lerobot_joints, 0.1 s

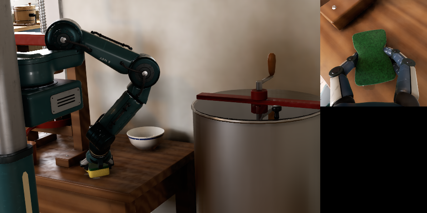R joints 5 47 109 116 118 57 -146, 367 45 21, 53 52 -67, 70 -71 0, 43, tips 0 -32 122, 10 25 123, -10 26 123. Torso joints 708. Camera -934 -996 626, 83 50 -24, 51 -86 -5
{"j1.pos": 5.3, "j2.pos": 47.3, "j3.pos": 108.8, "j4.pos": 115.7, "j5.pos": 118.5, "j6.pos": 57.2, "j7.pos": -146.0, "grip.pos": 41, "thumb_x.pos": 0.0, "thumb_y.pos": -32.3, "thumb_z.pos": 122.0, "index_x.pos": 9.7, "index_y.pos": 24.6, "index_z.pos": 123.2, "middle_x.pos": -9.7, "middle_y.pos": 26.4, "middle_z.pos": 123.3, "t1.pos": 708.1}

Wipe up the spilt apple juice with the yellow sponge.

{"j1.pos": 16.1, "j2.pos": 45.3, "j3.pos": 113.7, "j4.pos": 116.6, "j5.pos": 118.0, "j6.pos": 54.2, "j7.pos": -155.7, "grip.pos": 28, "thumb_x.pos": 0.0, "thumb_y.pos": -29.5, "thumb_z.pos": 121.9, "index_x.pos": 9.7, "index_y.pos": 21.6, "index_z.pos": 123.2, "middle_x.pos": -9.7, "middle_y.pos": 22.4, "middle_z.pos": 123.3, "t1.pos": 710.4}
